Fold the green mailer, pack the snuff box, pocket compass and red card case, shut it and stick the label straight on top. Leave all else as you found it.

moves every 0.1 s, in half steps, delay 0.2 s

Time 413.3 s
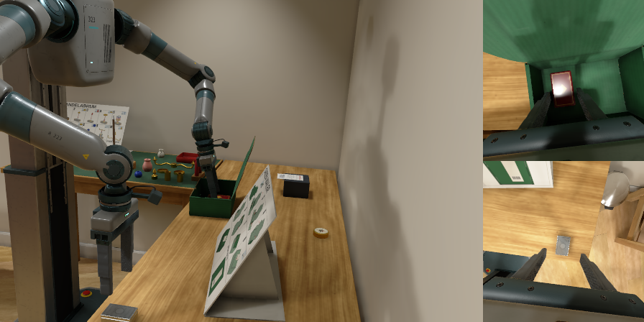C515 R444629454500600500483500401086e372518446 L487645653524597498493500400067e461534724

L487398502e506448525
L490426502e506462517
L493458502
hold
hold
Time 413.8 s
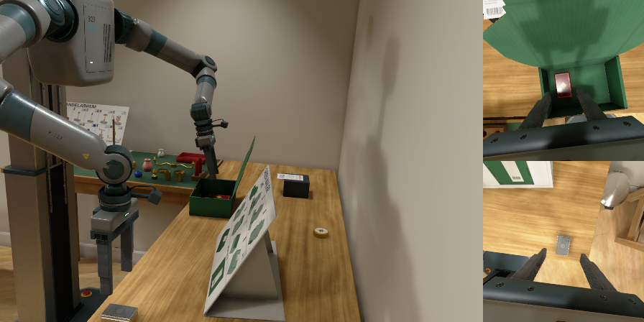C515 R444629454500600500483500401086e372517445 L485627653524597498493500400067e462524730

hold
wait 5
R501528504
R504560504499498499500
R506586506
R507592504
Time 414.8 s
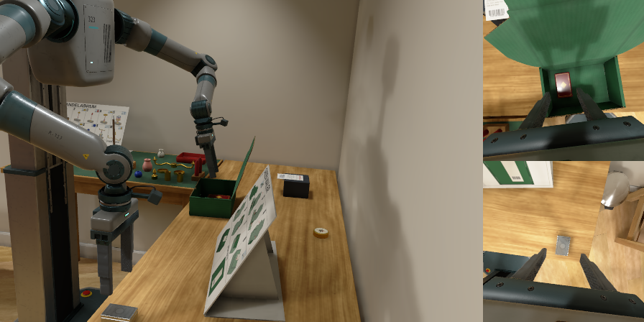C515 R445631455500600500483500401086e373520446 L485626653524597499493500400067e462523730

R503584503
R501574501
R499560501 L497498500
R500546503
R499530501
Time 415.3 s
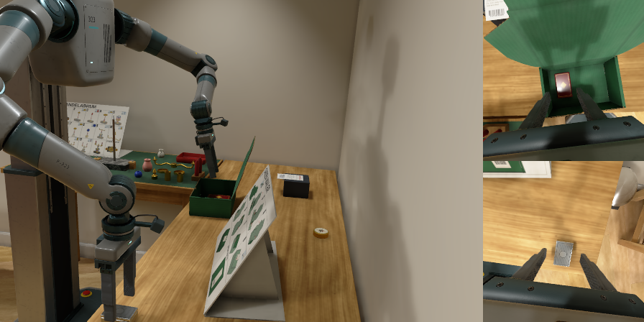C515 R446648455500600500484500401086e378531451 L485626653524597499493500400067e462523730

hold
hold
hold
hold
R499496501500500500460
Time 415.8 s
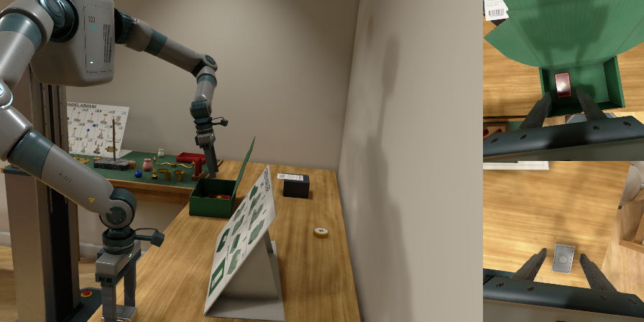C515 R446653455500600500484500401086e379533452 L485626653524597499493500400067e462523730

R499496501500500500460
R499496501500500500460
R499498501500500500460
R499498501500500500490
R499498501500500500490
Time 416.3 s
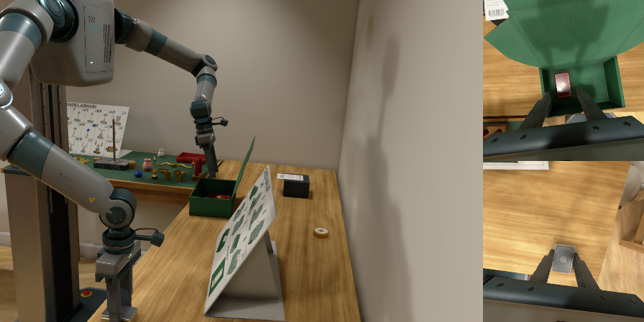C515 R446653455500600500484500401046e379533452 L485626653524597499493500400067e462523730

R499498501500500500490
hold
R499480501
R499446501
R499414501
R499394501
R497408503
R497440503
R497470503
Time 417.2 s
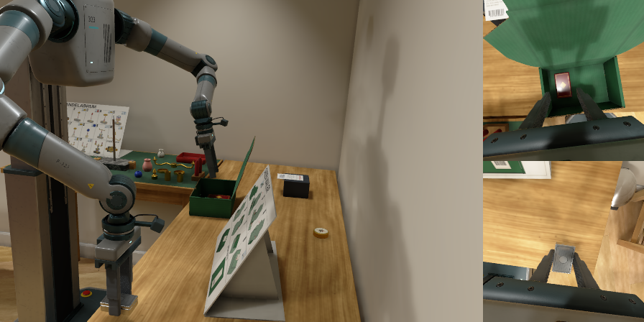C515 R446641455500600500484500401046e375524448 L485626652524597499493500400067e462523730

hold
hold
hold
hold
hold
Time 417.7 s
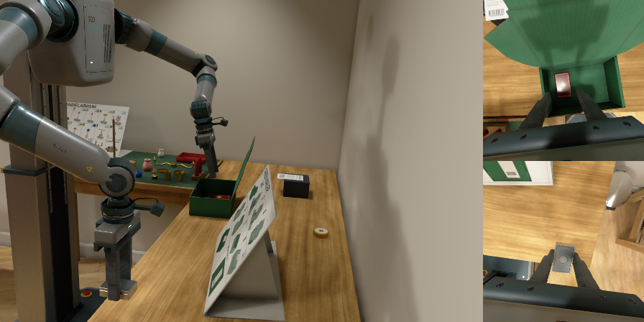C515 R446636455500600500484500401046e374523447 L485626652524597499493500400067e462523730

hold
hold
R500498500
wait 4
L505460538
R499496510 L510418573
R508488549e514502503 L516384604
R517482597500498500500 L513380610
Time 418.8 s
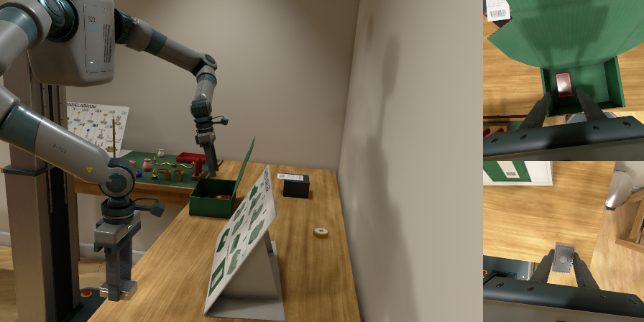C515 R446636455500600500484500401046e374523447 L485623655524597499493500400067e462522731

R527478634 L509410583
R528480649500498500500
R533484654500498500500
R533488654
R533490654500496500500
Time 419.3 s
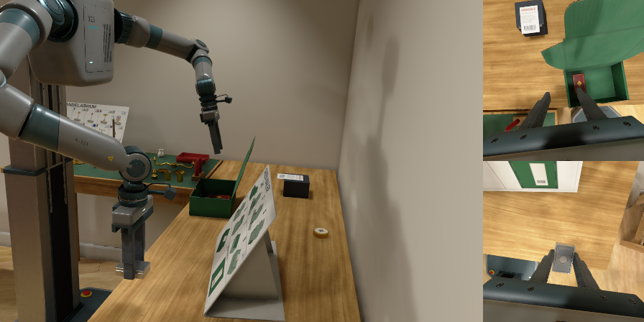C515 R450633475500600500485500401046e378526449 L487605671524597498493500400067e451507747

R531488655
R531486655e573558551
R530486656501498499500
R531484655
R531482655503498500500
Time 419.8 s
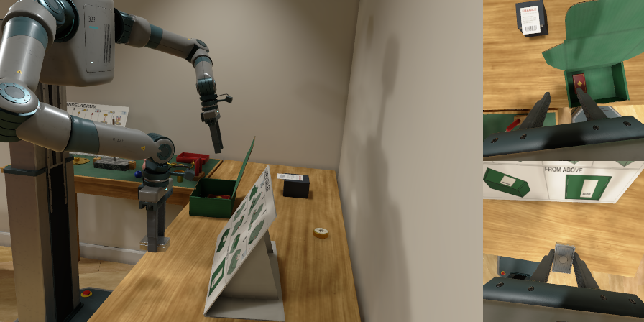C515 R457631509500600500487500401046e393539459 L488605671524597499493500400067e451506748

R533480654500496500500
R531478655
R533474654e594548596
R530474654500498500500e592542600
R531472652e593536606
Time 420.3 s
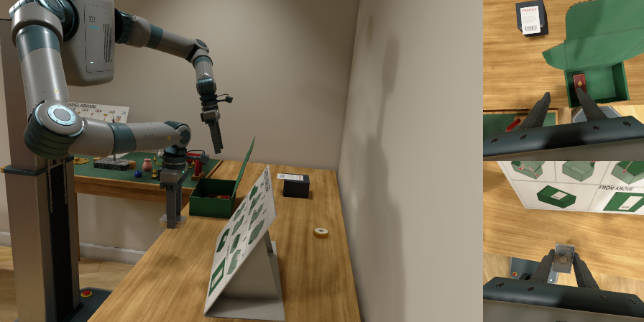C515 R464628540500600500489500401046e410551475 L488605671524597499493500400067e451506748

R531472652
R531470652501496499500
R531470652
R530474654
R530478654
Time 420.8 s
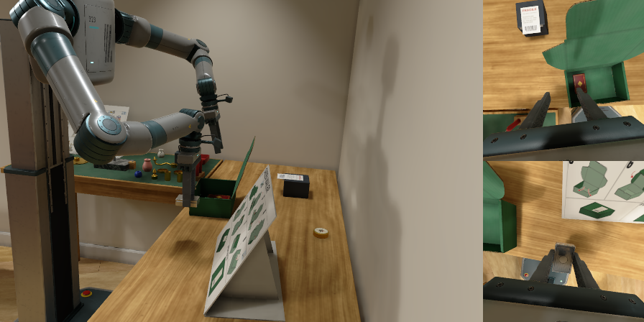C515 R471622570500600500490500400046e427558497 L488605671524597498493500400067e451506748

R530484654501498499500e568506640
R530492654e561500642
R531502652501496499500
R528516649
R527538640
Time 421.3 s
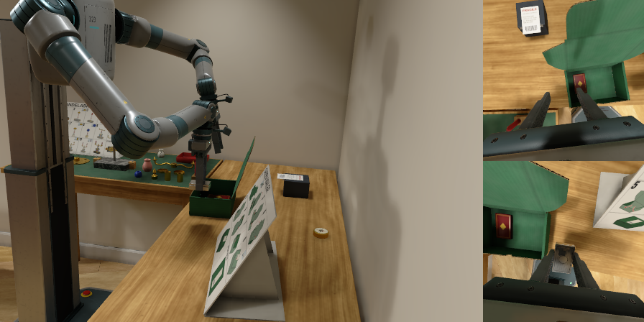C515 R477620598500600500491500400046e438560519 L488605672524597498493500400067e451506748

R526564623501498499500
R523598586
R518622545
R513622515e480520550
R508608500e482518536
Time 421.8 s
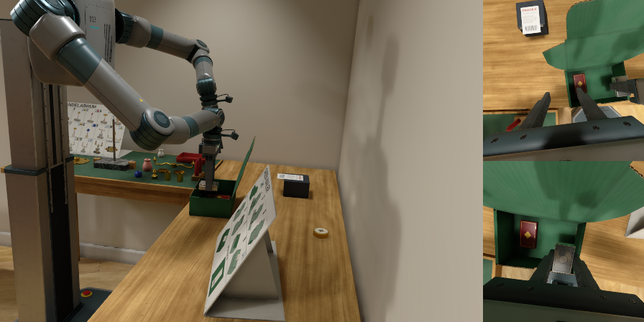C515 R483632623499600500493500400046e442560546 L488605672524597498493500400067e451506748

R503582497 L497496497
R500560494
R499536496
R499518496499500499510
R499506499
